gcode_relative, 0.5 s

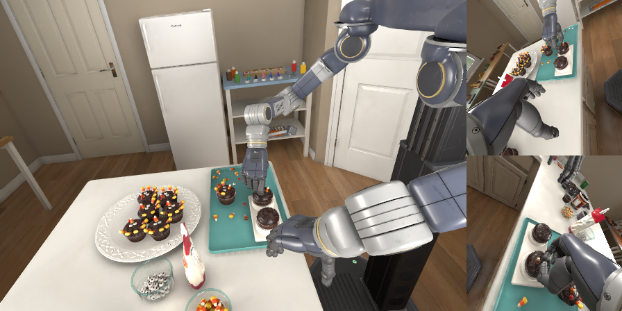R 424 34 65, -1 -3 -100, 26 96 -4, 0, tips 18 34 106, 19 56 108, 7 43 69, -10 41 61, -21 40 55. L 388 350 148, -1 -1 -100, -58 82 0, 83, tips 15 2 124, 21 -96 125, 4 -96 126, -13 -96 121, -27 -95 107. Base. Camera 495 651 575, 1 -86 -52, -99 5 -10

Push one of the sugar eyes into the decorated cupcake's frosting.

T1 G91 G1 X-0.2 Y0.2 Z-4.7 A-0.2 B0.2 C0.0 S0.0
T1 M100 (thumb) -0.2 -1.7 0.4
T1 M100 (index) 0.0 1.4 0.7
T2 G91 G1 X-0.3 Y-0.4 Z0.2
